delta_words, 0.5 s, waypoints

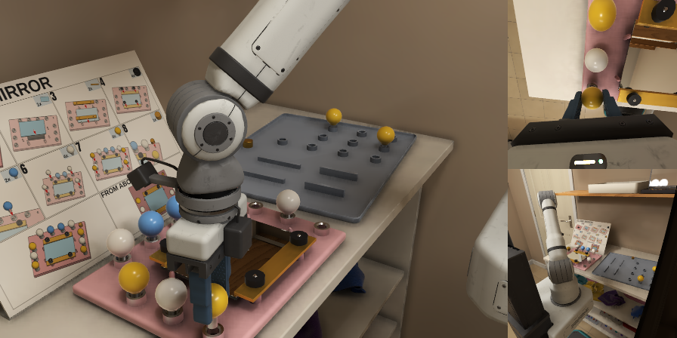R -49 402 510, 0 100 0, 37 0 93, 37. Base. Camera 475, 0 41 91, 100 0 0

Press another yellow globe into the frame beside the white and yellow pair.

R right 1 down 9 near 1 tipaway 3 close 10 B500500500
